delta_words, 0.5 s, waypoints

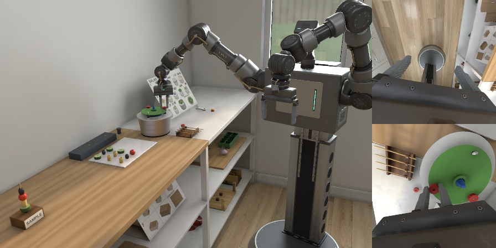R -152 584 1907, 0 100 0, -100 0 -9, 24. L 338 443 1232, 0 100 0, -77 0 64, 110. Base. Camera 743, -1 34 94, 100 4 0

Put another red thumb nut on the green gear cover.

R down 4 cw 17 close 24 L right 0 B500500500
